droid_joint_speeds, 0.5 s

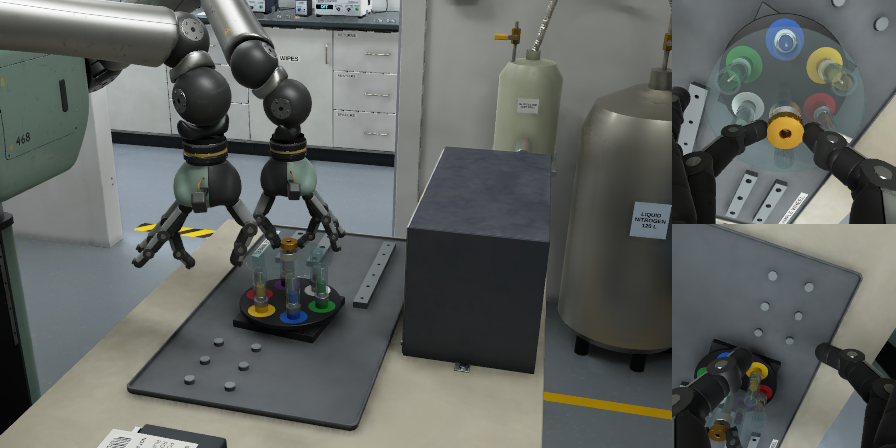R joints 128 29 -124 96 -73 31 -52, 557 -194 206, 0 0 -100, -91 -41 0, 49, tips 0 -34 144, 23 100 132, 0 32 146, -23 100 131. L joints 126 -2 -137 81 -47 42 -162, 593 15 151, -1 -1 -100, -92 -39 1, 24, tips 0 23 144, 23 -77 145, 0 -19 146, -23 -89 140. Torso joints 726. Base. Camera 1036 -1080 670, -29 88 -38, 95 31 0

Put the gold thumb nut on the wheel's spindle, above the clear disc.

[0.00, 0.00, 0.00, 0.00, 0.00, 0.00, 0.00, 0.61, 0.000, 0.000, 0.000, 0.000, 0.000, 0.000, 0.000, 0.000, 0.000, 0.000, 0.000, 0.000, -0.06, 0.04, 0.12, -0.03, -0.17, -0.06, 0.50, 0.77, 0.000, 0.019, 0.004, 0.000, 0.000, 0.000, 0.000, -0.023, 0.005, 0.000, 0.000, 0.000, 0.000, 0.000, 0.000, 0.000]
